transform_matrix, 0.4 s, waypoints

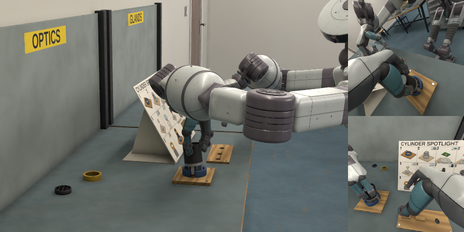R 623 52 144, 0 54 -84, 100 1 1, 48, tips 21 11 153, 21 104 155, 8 55 93. L 621 255 101, 0 1 -100, 40 92 1, 45, tips 25 -25 153, 34 -85 154, 9 -94 155. Base. Camera 149 1928 600, 30 -93 -22, -95 -31 1
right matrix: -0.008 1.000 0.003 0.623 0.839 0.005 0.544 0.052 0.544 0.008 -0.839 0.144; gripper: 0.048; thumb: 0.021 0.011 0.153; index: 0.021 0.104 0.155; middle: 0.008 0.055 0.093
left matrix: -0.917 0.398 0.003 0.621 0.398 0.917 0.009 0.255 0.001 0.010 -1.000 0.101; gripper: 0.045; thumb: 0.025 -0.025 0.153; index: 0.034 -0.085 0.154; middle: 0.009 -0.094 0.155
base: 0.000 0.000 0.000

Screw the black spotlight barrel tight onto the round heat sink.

right matrix: -0.010 1.000 -0.003 0.625 0.839 0.010 0.544 0.052 0.544 0.003 -0.839 0.144
left matrix: -0.911 0.411 -0.001 0.624 0.411 0.911 0.006 0.252 0.004 0.005 -1.000 0.099; gripper: 0.047; thumb: 0.025 -0.023 0.153; index: 0.034 -0.087 0.154; middle: 0.009 -0.095 0.155
base: 0.001 -0.001 -0.001
